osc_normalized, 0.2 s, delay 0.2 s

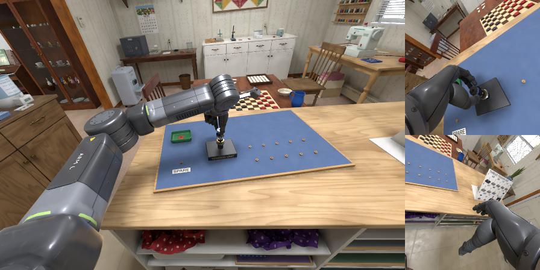R 428 -264 300, 0 0 -100, 100 0 0, 96, tips 15 -12 123, 21 106 124, 4 106 125, -13 107 122, -28 104 102. L 623 286 128, 1 -1 -100, -74 -67 0, 23, tips 15 -28 124, 24 -67 125, 6 -66 125, -10 -40 66, -21 -39 59. Base. Head 31 29. Camera 160 53 492, 66 46 -60, 52 -85 -8

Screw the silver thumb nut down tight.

[0.000, 0.000, 0.000, 0.000, 0.000, 0.000, -1.00, 0.000, 0.000, 0.000, 0.000, 0.000, 0.000, 0.000, 0.000, 0.000, 0.000, 0.000, 0.000, 0.000, 0.000, 0.000, -0.004, 0.001, 0.004, 0.001, 0.009, -0.209, 0.92, 0.009, -0.091, -0.030, -0.001, 0.045, -0.013, 0.000, 0.043, -0.018, 0.000, 0.000, -0.019, 0.002, 0.001, -0.019, 0.000, 0.000, 0.000, 0.000, 0.000]
